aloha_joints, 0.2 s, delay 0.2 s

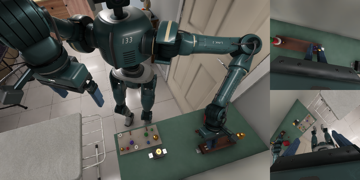R joints 136 5 -104 71 -44 97 -116, 415 25 1321, 0 0 -100, 0 -100 0, 110. L joints 95 105 -128 118 39 -47 -111, 329 522 915, 42 26 -87, 52 -85 -1, 15. Torso joints 486. Base. Camera 538 243 1609, -52 -22 -82, -29 96 -8
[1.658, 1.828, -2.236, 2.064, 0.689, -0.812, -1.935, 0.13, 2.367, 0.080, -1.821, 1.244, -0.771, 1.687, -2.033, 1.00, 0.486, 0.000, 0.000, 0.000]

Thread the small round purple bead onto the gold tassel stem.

[1.559, 1.778, -2.206, 2.037, 0.639, -0.760, -1.846, 0.00, 2.366, 0.078, -1.822, 1.239, -0.770, 1.690, -2.036, 1.00, 0.485, 0.000, 0.000, 0.000]
